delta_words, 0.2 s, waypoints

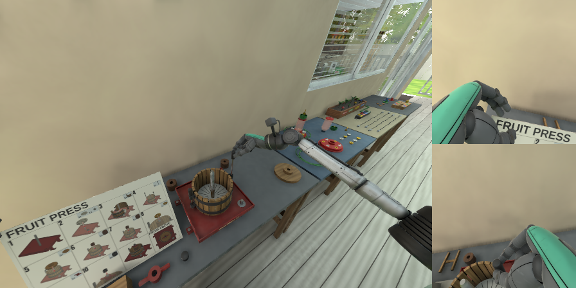R 79 376 467, -74 65 -17, -22 0 98, 5, tips 15 31 124, 16 56 126, 7 45 63, -10 42 56, -22 42 51. L -540 371 159, 45 65 61, 81 -1 -59, 28, tips 15 -25 124, 24 -68 126, 6 -68 125, -10 -40 66, -22 -39 59. Base. Camera 675, 0 58 81, 100 0 0

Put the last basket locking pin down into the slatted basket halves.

R down 4 away 4 close 5t501512497i502488496m500500500r499499501l500500500 L right 0 open 1t499501500i500500500m499500500r500500499l501500499 B500500500
